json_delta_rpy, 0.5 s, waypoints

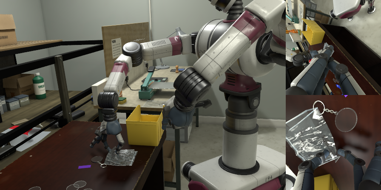R 622 -184 738, 0 0 -100, 55 -83 0, 22, tips 0 -21 145, 23 102 129, 0 19 147, -23 103 129. L 541 169 951, -17 -65 -74, 20 72 -67, 0, tips 0 -26 136, 23 -9 156, 0 -33 156, -23 -9 156. Camera 989 828 1292, -45 -85 -28, -88 48 -6

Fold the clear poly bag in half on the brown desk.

{"right": {"position": {"x": -2.5, "y": 3.5, "z": 2.4}, "rotation": {"roll": -1.0, "pitch": -1.1, "yaw": 0.0}, "grip": 0.29, "thumb": {"thumb_x": 0.0, "thumb_y": -7.0, "thumb_z": 0.0}, "index": {"index_x": 0.0, "index_y": 0.1, "index_z": -0.1}, "middle": {"middle_x": 0.0, "middle_y": 7.0, "middle_z": 0.0}, "ring": {"ring_x": 0.0, "ring_y": 0.5, "ring_z": 0.3}}, "left": {"position": {"x": 0.1, "y": -0.3, "z": -0.2}, "thumb": {"thumb_x": 0.0, "thumb_y": -5.9, "thumb_z": -5.9}, "index": {"index_x": 0.0, "index_y": -0.4, "index_z": -0.5}, "middle": {"middle_x": 0.0, "middle_y": 17.7, "middle_z": -2.2}, "ring": {"ring_x": 0.0, "ring_y": -0.1, "ring_z": 0.0}}}
